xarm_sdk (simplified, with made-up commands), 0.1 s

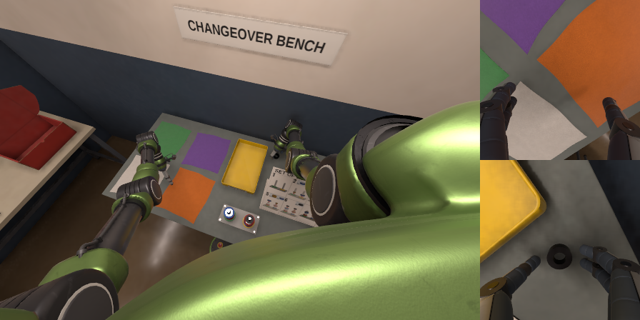R 499 -452 27, 0 0 -100, 33 -94 0, 59, tips 0 -39 145, 12 37 147, -12 38 147. L 599 219 98, 0 0 -100, -100 0 0, 126, tips 0 75 145, 12 -74 147, -12 -74 147. Base. Head -22 62. Camera 96 -26 957, 43 -17 -89, -37 -93 0
right.set_servo_cartesian([498.6, -452.2, 26.8, 179.8, 0.1, 19.2])
right.set_gripper_position(398)
right.move_thumb(0.0, -38.6, 145.3)
right.move_index(11.5, 37.5, 146.6)
right.move_middle(-11.5, 37.7, 146.8)
left.set_servo_cartesian([599.3, 219.4, 98.3, 179.9, 0.1, -90.0])
left.set_gripper_position(850)
left.move_thumb(0.0, 75.2, 145.4)
left.move_index(11.5, -74.1, 146.5)
left.move_middle(-11.5, -74.1, 146.5)
base.move(0.0, 0.0, 0.0)
head.move(-21.9, 62.0)

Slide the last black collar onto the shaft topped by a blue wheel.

right.set_servo_cartesian([495.3, -451.3, 16.4, 179.8, 0.0, 19.2])
right.set_gripper_position(402)
right.move_thumb(0.0, -38.8, 145.3)
right.move_middle(-11.5, 38.0, 146.8)
left.set_servo_cartesian([598.8, 219.6, 98.5, 179.9, 0.0, -90.0])
